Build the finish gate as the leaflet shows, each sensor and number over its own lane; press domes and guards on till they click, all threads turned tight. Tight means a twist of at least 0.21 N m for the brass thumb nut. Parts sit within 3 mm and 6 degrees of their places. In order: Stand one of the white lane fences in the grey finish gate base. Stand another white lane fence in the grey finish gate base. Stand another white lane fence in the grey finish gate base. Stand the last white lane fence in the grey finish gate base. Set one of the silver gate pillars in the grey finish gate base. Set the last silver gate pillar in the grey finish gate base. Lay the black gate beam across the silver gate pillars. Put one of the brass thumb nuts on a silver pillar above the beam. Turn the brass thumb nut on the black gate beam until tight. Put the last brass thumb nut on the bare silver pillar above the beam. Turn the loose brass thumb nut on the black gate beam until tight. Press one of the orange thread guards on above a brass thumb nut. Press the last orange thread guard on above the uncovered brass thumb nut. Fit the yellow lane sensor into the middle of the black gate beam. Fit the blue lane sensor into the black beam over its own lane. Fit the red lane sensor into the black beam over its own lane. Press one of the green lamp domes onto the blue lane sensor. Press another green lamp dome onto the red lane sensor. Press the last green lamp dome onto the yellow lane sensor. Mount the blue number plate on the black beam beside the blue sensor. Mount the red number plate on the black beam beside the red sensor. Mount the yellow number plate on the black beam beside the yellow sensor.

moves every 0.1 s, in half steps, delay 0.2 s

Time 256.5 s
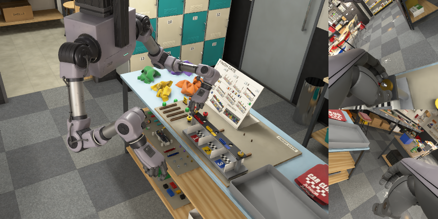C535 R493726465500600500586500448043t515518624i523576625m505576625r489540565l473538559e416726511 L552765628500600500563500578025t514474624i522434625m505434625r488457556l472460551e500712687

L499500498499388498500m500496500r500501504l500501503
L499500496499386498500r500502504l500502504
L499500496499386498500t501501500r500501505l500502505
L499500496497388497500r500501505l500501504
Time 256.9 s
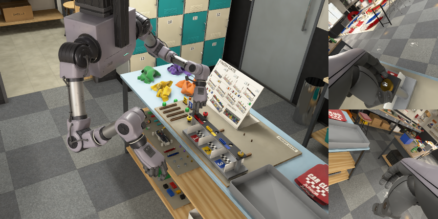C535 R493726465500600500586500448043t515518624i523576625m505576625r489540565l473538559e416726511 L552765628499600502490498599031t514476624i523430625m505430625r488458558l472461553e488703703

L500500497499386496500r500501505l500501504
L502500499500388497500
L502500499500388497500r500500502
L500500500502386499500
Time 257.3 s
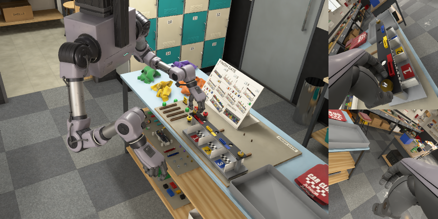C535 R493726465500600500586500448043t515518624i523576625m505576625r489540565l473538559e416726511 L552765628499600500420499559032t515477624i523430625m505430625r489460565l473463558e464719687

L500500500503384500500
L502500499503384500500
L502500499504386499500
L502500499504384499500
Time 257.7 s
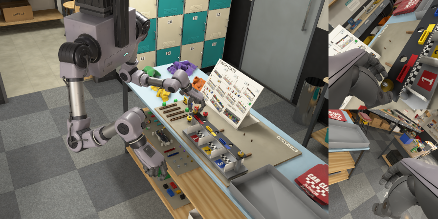C535 R493726465500600500586500448043t515518624i523576625m505576625r489540565l473538559e416726511 L552765628499600498404499471032t515477624i523430625m505430625r489460566l473463559e455730653

L502500499503392500500
L502504499503432500500
L500508500503474500500
hold
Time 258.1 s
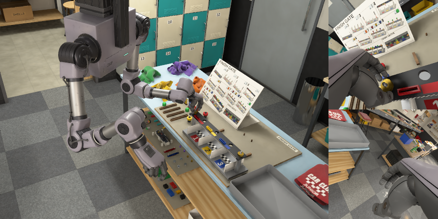C535 R493726465500600500586500448043t515518624i523576625m505576625r489540565l473538559e416726511 L553765628501600499444499417032t515477624i523430625m505430625r489460566l473463559e463732635

hold
hold
L500502500t500497500i500502500m500504500
Lt500495500i500504500m500505500
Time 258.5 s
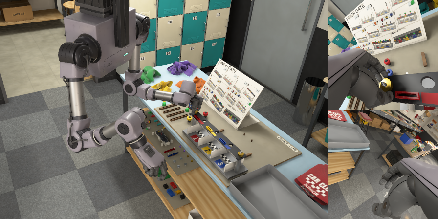C535 R493726465500600500586500448043t515518624i523576625m505576625r489540565l473538559e416726511 L552766628500600500448500415032t515477624i523430625m505430625r489460566l473463559e464732635

L500500500501502502500m500505500
L500500500500510500500t500496500i500504500
L500500500498546501500t501489497i500504499m500506498r500500499l500500499
L499500498498586501500t502478493i499509497m500511495r500500497l500500498
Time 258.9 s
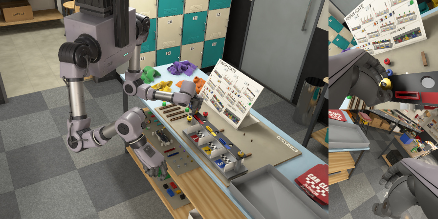C535 R493726465500600500586500448043t515518624i523576625m505576625r489540565l473538559e416726511 L552766628500600500445500416025t515473624i522433625m505434626r489460566l473463559e463732635

L499500498500606500500t502473490i499512496m500513494l500500497
L500500500499612498500m500514494r500500497
L500498500499614498500t502472489i499514496m500516493r500500497l500500498
L500498500499614498500m500515494l500500498
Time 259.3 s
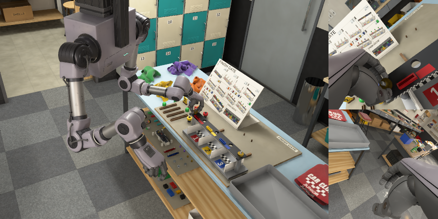C535 R493726465500600500586500448043t515518624i523576625m505576625r489540565l473538559e416726511 L552767628499600501404499473021t515471624i522435625m505435625r489460563l473463556e454731652

L500498500497612500500t502475491i499512497m500514495r500500497l500500498
L498498501497614500500t502478492i499510497m500512495l500499498
L500498500497614500500t502482494i499508498m500510496r500499497l500499498
L500500500497614503500t501485496i500506498m500509497l500499498
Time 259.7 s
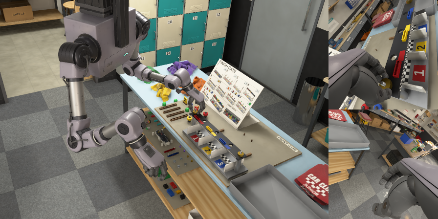C535 R493726465500600500586500448043t515518624i523576625m505576625r489540565l473538559e416726511 L552767628500600501422500562021t515471624i522435625m505435625r489460559l473462553e464720685

L498500501497610503500t501487497i500505499m500507498r500499498
L500498503498612501500t500489497i500504499r500499498l500499499
L494500500498614504500t497490497m500502499r500499499
L496500498498614504500t500492498r500499499l500499499
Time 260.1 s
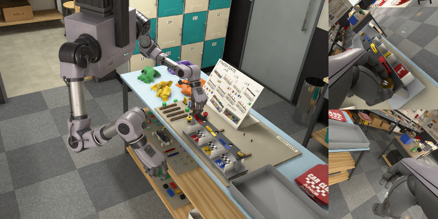C535 R493726465500600500586500448043t515518624i523576625m505576625r489540565l473538559e416726511 L552767628501600501482499598021t515471624i522433625m505437625r488458556l473461552e487705702

L497498500498614501500t502492498i500505499l500499499
L497498500498604501500t503490498i500506499m500504499
L497498500500566503500t503488497
L497498500503526503500
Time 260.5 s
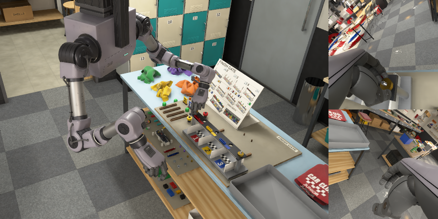C535 R493726465500600500586500448043t515518624i523576625m505576625r489540565l473538559e416726511 L552766628501600499565501576022t514472624i522435625m505437625r488457556l472460551e500713686

Lt502489497i500504499m500502499
Lt502491498i500503499
L497500503t502494498i500502499m500501499
Lt500498500i500501500m500501500
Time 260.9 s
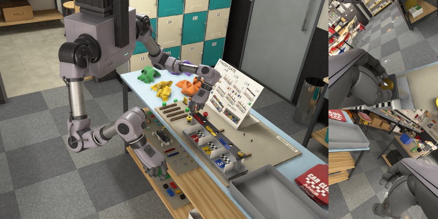C535 R493726465500600500586500448043t515518624i523576625m505576625r489540565l473538559e416726511 L552766628500600500569501573023t514473624i522435625m505437625r488457556l472460551e501715682

Lt500499500i500499500m500499500
L498494501t501500500
L500492503502490499500t501500500i500499500m500499500
L500494503502452499500i500498500m500499500
L500498500500412500500t500503500i500496500m500497500
L498500501500392500500m500495500r500501502l500501502
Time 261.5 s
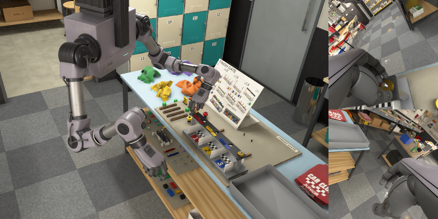C535 R493726465500600500586500448043t515518624i523576625m505576625r489540565l473538559e416726511 L552765628500600501557500582025t514475625i522433625m505435625r488457556l472460551e500712687

L499500498499388498500m500495500r500501503l500501503
L500500497497384497500i500499500r500501503
L502498496497386497500m500499500r500501503l500501502
L500498494497386497500r500501505l500501504
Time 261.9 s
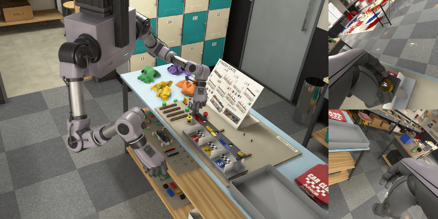C535 R493726465500600500586500448043t515518624i523576625m505576625r489540565l473538559e416726511 L552765629499600502491498600032t514477625i523430625m505430625r488458558l473461553e488703703

L500498494499386496500t501500500r500501505l500501504
L502500499500386497500r500501505l500501504
L502498499502386499500
L502498499503384497500t500499500
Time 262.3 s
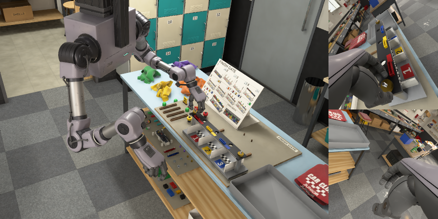C535 R493726465500600500586500448043t515518624i523576625m505576625r489540565l473538559e416726511 L552765628499600500420499560033t515477625i523430625m505430625r489460563l473462557e465719687

L502498499503384497500r500500501l500500501
L502500499504386499500
L503500500504384499500
L503498497503388500500
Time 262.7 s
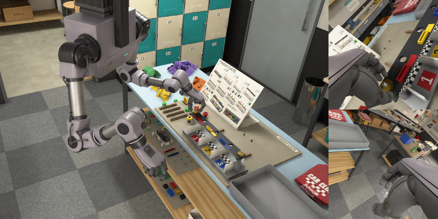C535 R493726465500600500586500448043t515518624i523576625m505576625r489540565l473538559e416726511 L552765628499600499405499470032t515477625i523430625m505430625r489460566l473463559e455731652

L502498499503396500500
L502502499504432499500
L500508500
hold
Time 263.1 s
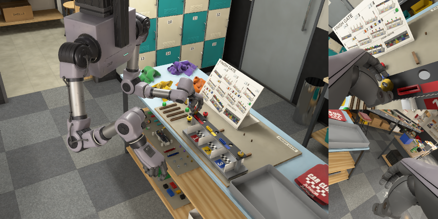C535 R493726465500600500586500448043t515518624i523576625m505576625r489540565l473538559e416726511 L553765628500600499446499416032t515476625i523430625m505430625r489460566l473463559e464732635

hold
L502500499
hold
hold
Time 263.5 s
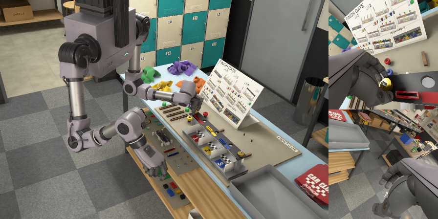C535 R493726465500600500586500448043t515518624i523576625m505576625r489540565l473538559e416726511 L552766628500600500448500415032t515476625i523430625m505430625r489460566l473463559e464732635

hold
L500500500499500498500t500496500i500503500m500503500
Lt500494500i500505500m500505500
L501500502500502500500m500505500
L501500502500510500500t500495499i500501500m500501500
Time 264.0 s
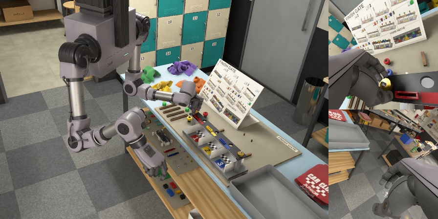C535 R493726465500600500586500448043t515518624i523576625m505576625r489540565l473538559e416726511 L552766628500600500447500415025t515473625i522433625m505433625r489460566l473463559e464732635

L500500500500546500500t501484495i500506498m500505497r500499498l500499498
L498500501500584500500t503473490i499511496m500510495r500500497l500500497
L498500501500608500500t502476492i499510497r500500497
L500498503499614498500t502476491i499511497r500500497l500500498
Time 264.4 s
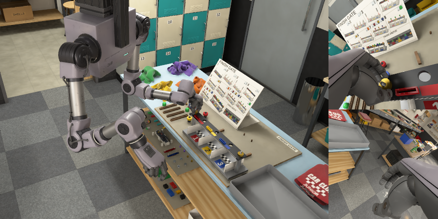C535 R493726465500600500586500448043t515518624i523576625m505576625r489540565l473538559e416726511 L552767628499600500423499436022t515471624i522434625m505434624r489460564l473462558e458732640

L501498502499614498500t502475490i499512496m500511496r500500497l500500498
L501498502499614498500t502475491i499511497r500500497l500500498
L501496502499612498500t502476492m500509497r500500497l500500498
L501496502499612498500
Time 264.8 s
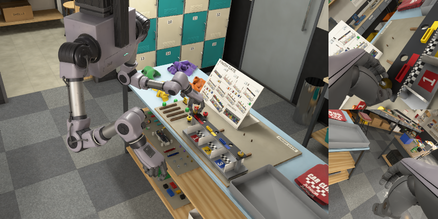C535 R493726465500600500586500448043t515518624i523576625m505576625r489540565l473538559e416726511 L552767628499600501403499523022t515471624i522435625m505435624r489460560l473462555e456727668

L501498502497616500500t502478492i499509497m500508497r500499497l500499498
L501498502497616500500t501480493m500508497l500499498
L501498502498614501500t501482494i499508498m500507497
L502498499498612501500r500499499l500499499
